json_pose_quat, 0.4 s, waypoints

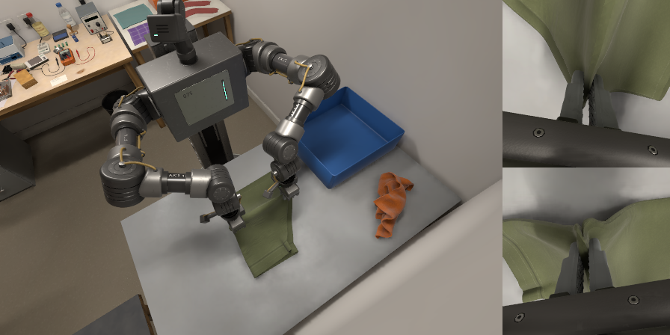R 541 -142 115, 0 0 -100, -100 2 0, 8. L 544 72 115, 0 0 -100, -100 2 0, 8. Camera 877 -187 996, -49 21 -85, 52 85 -9
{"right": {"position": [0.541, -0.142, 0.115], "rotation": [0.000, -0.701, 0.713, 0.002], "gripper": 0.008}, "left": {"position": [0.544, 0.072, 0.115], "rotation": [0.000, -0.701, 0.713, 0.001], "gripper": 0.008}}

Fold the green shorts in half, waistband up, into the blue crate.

{"right": {"position": [0.541, -0.142, 0.162], "rotation": [0.000, -0.701, 0.713, 0.000]}, "left": {"position": [0.543, 0.073, 0.162], "rotation": [0.001, -0.702, 0.713, -0.002], "gripper": 0.007}}
